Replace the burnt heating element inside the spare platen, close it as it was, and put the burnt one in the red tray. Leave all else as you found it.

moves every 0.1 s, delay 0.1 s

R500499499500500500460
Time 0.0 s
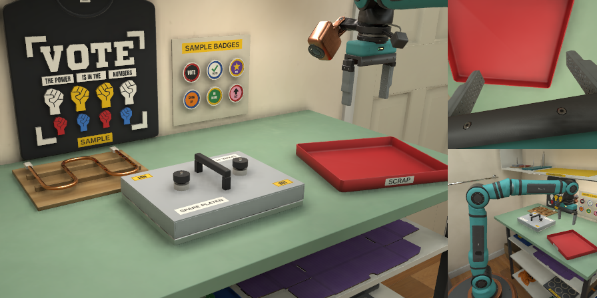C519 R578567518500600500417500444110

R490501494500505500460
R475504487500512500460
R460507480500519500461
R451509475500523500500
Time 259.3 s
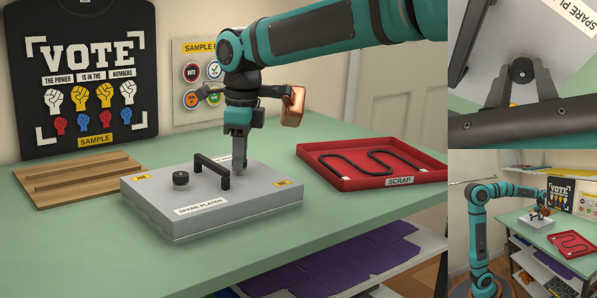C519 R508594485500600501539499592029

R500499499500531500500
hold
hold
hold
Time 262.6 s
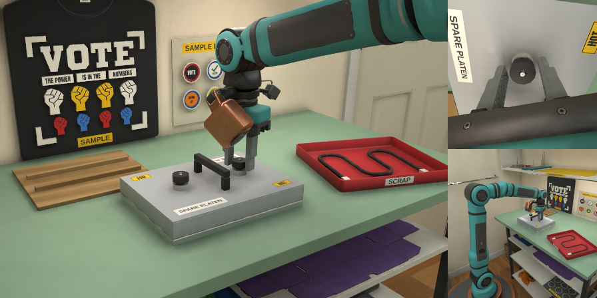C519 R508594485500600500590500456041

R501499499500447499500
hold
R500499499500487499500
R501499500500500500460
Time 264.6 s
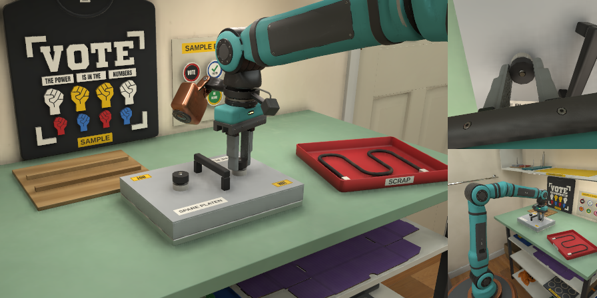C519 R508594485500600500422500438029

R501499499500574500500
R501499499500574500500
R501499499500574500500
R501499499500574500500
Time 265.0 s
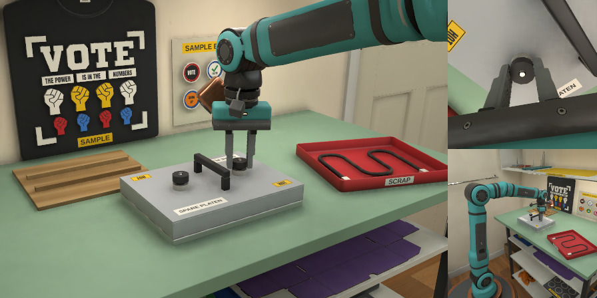C519 R508594485499600500401499511029

R500499499500575500500
R500499499500575500500
R500499499500575500500
R500499499500574500500
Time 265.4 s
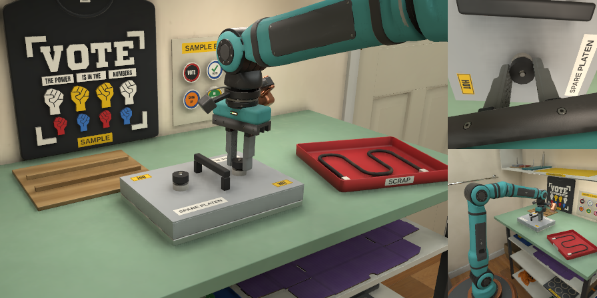C519 R508594485499600500437499578029

R500499499500574500500
R500499499500574500500
R500499499500574501500
R500499499500571501500
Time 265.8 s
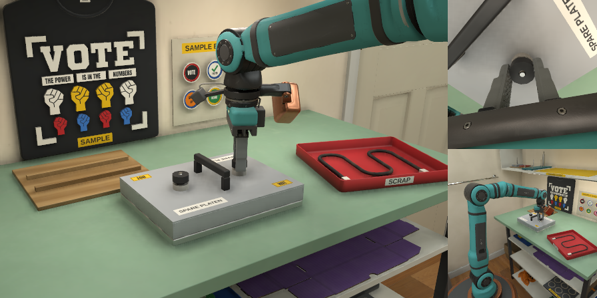C519 R508594485500600501510499599029

R500499499500553501500
R500499499500532501500
hold
hold
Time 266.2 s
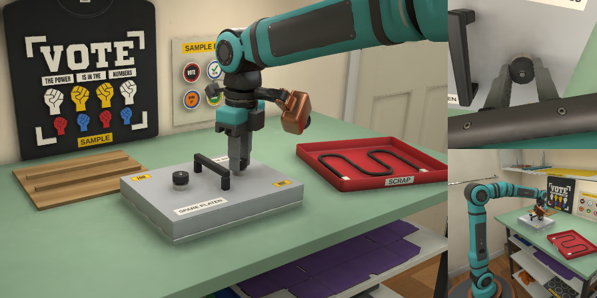C519 R508594485500600501560499580029

hold
hold
R500499500500501500517
hold
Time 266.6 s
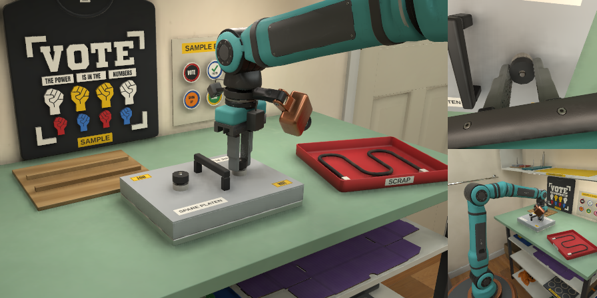C519 R508594485500600501562499579029

hold
hold
R502497498500499500500
R506490491500493501500
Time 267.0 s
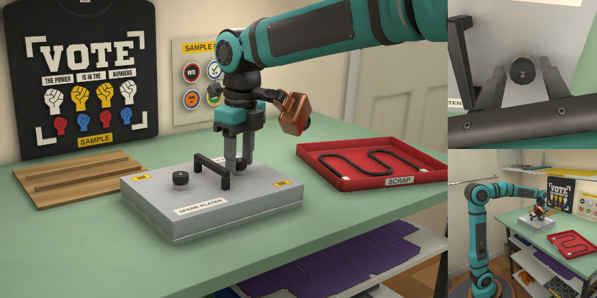C519 R508594485500600501562499578046

R512482483500485500534
R517478475500477500500
R521479469500472500500
R523482466500469500500
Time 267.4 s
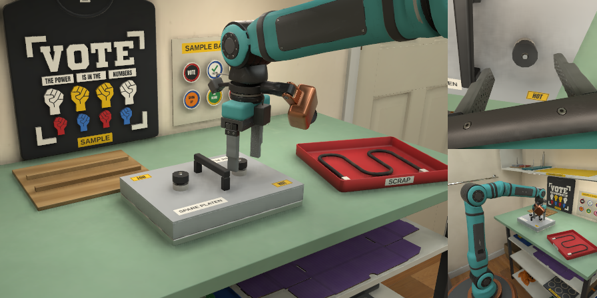C519 R512589479500600501546499589080

R524484465500468500500
R524484465500468500500
R524484465500468500500
R524485465500468500500
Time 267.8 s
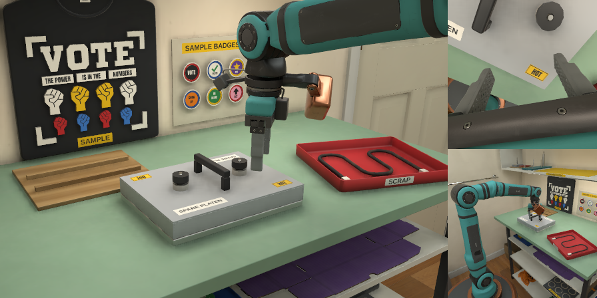C519 R519584469499600501514499599080

R524485464500467500500
R524485464500467499500
R524485464500468499500
R524485465500468499500
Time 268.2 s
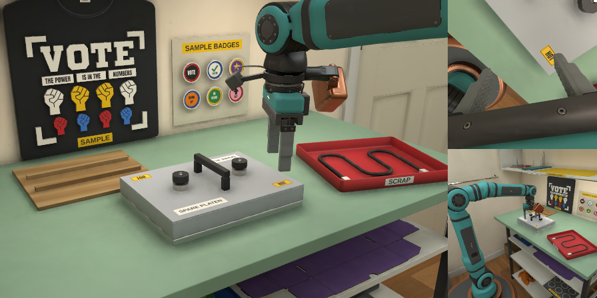C519 R526580458500600501479499598080

R524485465500468500500
R524485465500468500500
R522486466500470500500
R516489475500478500500
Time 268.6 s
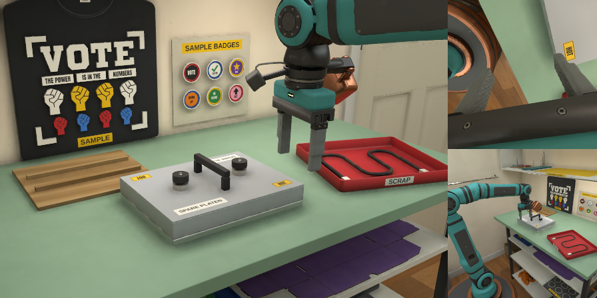C519 R533576448500600501448499585080

R510493485
hold
hold
hold
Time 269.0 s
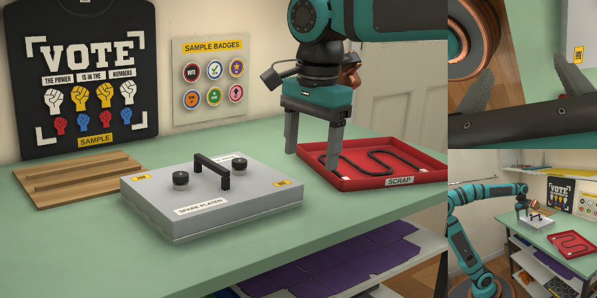C519 R535574444500600500439499579080

hold
hold
hold
hold
